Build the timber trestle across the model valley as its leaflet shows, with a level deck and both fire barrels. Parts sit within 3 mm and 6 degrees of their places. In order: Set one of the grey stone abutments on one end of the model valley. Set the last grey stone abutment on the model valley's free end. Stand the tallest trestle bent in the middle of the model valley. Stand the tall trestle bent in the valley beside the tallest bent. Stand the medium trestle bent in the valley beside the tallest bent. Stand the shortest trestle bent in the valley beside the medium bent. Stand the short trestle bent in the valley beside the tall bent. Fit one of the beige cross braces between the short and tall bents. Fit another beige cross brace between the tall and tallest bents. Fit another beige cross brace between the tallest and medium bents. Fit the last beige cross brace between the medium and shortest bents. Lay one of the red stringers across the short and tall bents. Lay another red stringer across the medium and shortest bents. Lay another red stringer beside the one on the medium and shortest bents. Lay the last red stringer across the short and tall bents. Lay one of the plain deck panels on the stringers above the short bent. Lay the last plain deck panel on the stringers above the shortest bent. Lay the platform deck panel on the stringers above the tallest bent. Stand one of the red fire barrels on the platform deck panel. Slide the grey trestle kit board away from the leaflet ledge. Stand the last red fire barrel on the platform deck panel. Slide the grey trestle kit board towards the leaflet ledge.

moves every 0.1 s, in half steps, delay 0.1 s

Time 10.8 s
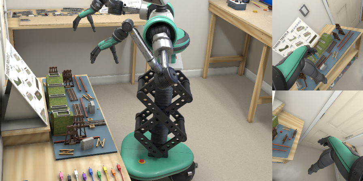C527 R432677786500600499400500504096t515488623i521606624m504606625r487607622l472604602e473661863 L469680680500600500600500496096t515512623i521394624m504394625r487393622l472396602e546697672

hold
B500502501
B500507504
B500514507
B499522511
B499529515
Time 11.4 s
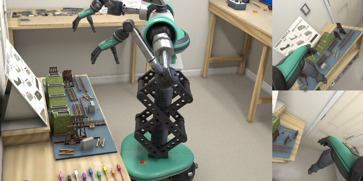C527 R431677779500600499400500502096t515488623i521606624m504606625r487607622l472604602e472661856 L471680675500600500600500497096t515512623i521394624m504394625r487393622l472396602e548697667

B498535519
B498541522
B497546525
B498551527
B497554529
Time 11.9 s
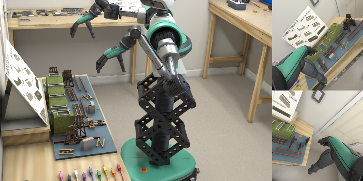C527 R434677748500600499400500494096t515488623i521606624m504606625r487607622l472604602e467661829 L481680647500600500600500505096t515512623i521394624m504394625r487393622l472396602e559697646

B497557530
B497558531
R503498500 B497558531
B497558531
B497556530
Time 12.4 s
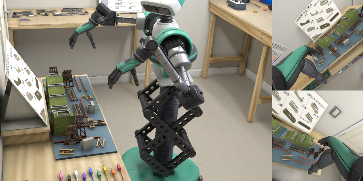C527 R440677706501600500401500483096t515488623i521606624m504606625r487607622l472604602e465661790 L498681611500600500599500516096t515512623i521394624m504394625r487393622l472396602e576697619

B497554528
B497550527
B498547524
B498541522
B499535518
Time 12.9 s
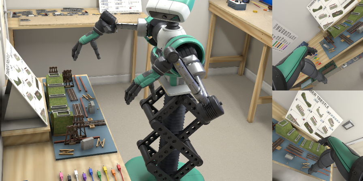C527 R449677672500600500403500474096t515488623i521606624m504606625r487607622l472604602e466661758 L516681582500600500597500525096t515512623i521394624m504394625r487393622l472396602e592697597

B499528515
B499521511
B499514508
hold
hold
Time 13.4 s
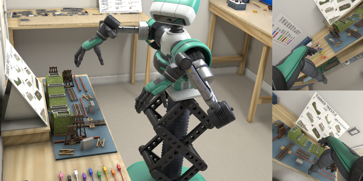C527 R454677658500600500404500471096t515488623i521606624m504606625r487607622l472604602e467661745 L524681571500600500596500528096t515512623i521394624m504394625r487393622l472396602e599697589

hold
hold
hold
hold
E493500
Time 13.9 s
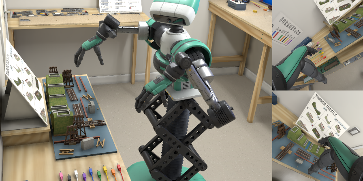C527 R453677659500600500404500471096t515488623i521606624m504606625r487607622l472604602e467661745 L523681571500600500596500528096t515512623i521394624m504394625r487393622l472396602e599697589

E471498
E438496
E404493
E380492
E374492
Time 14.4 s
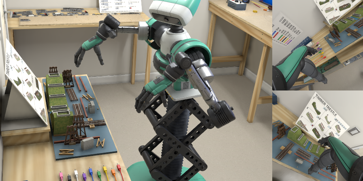C527 R453677659500600500404500471096t515488623i521606624m504606625r487607622l472604602e467661745 L523680571500600500596500528096t515512623i521394624m504394625r487393622l472396602e599697589

E386493
E417494
hold
hold
hold
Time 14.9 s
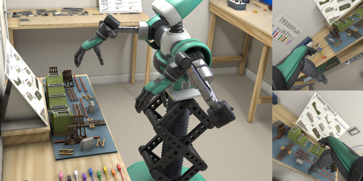C527 R453677659500600500404500471096t515488623i521606624m504606625r487607622l472604602e467661745 L523680571500600500596500528096t515512623i521394624m504394625r487393622l472396602e599697589

hold
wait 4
L498500501
L490500505502502501500
L481500509501504502500e488504497
L474498511503506503500e481502492
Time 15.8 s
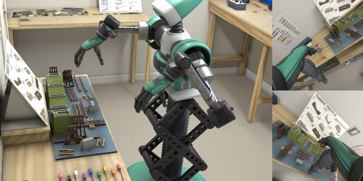C527 R453677659500600500404500471096t515488623i521606624m504606625r487607622l472604602e467661745 L521681572499600501596501527096t515512623i521394624m504394625r487393622l472396602e598697588

L469498514503506505500e477504493
L461498518503508505500e476500491
L456498522503510505500e472498490
L450496527503510505500e464496487
L445494532505512506500e462496487
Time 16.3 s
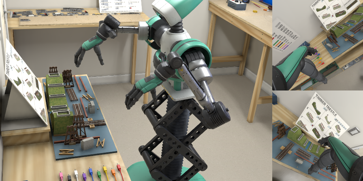C527 R453677659500600500404500471096t515488623i521606624m504606625r487607622l472604602e467661745 L511680577496600503598503520096t515512623i521394624m504394625r487393622l472396602e591696586

L442494535505512506500e460492486
L439494538503512505500e460490486
L437492542503512505500e458488486
L439490544503514505500e456484485
L440490547501514504500e456482485
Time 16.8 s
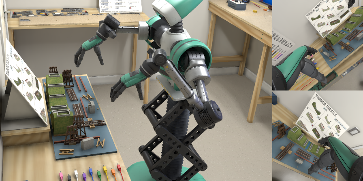C527 R453677659500600500404500471096t515488623i521606624m504606625r487607622l472604602e467661745 L496678587493600507599506509096t515512623i521394624m504394625r487393622l472396602e581693582

L440492547499512504500e458478487
L442492547499510502500e458474487
L446494547499510502500e462470489
L450496543498508501500e466468488
L453498538496506501500e470464489
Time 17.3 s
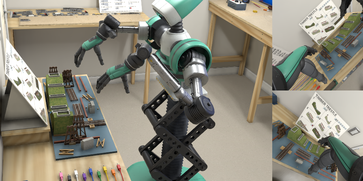C527 R453677659500600500404500471096t515488623i521606624m504606625r487607622l472604602e467661745 L482677598494600506600506500096t515512623i521394624m504394625r487393622l472396602e571685578

L457500533496504499500e474462490
L462504528496502499500e479460492
L467506521496500499500e486460492
L471508514496496499500e490458493
L474510505496494499500e498458493
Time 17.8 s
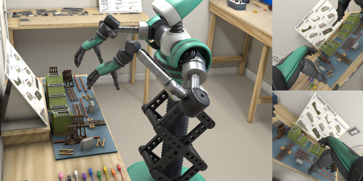C527 R453677659501600500404500471096t515488623i521606624m504606625r487607622l472604602e467661745 L473678604496600502600504499096t515512623i521394624m504394625r487393622l472396602e565675576

L478512498496494499500e499458496
L482514490497492497500e501460496
L486516485497490497500e503464497
L489516480496488499500e511464497
L492516477498488499500e513470498
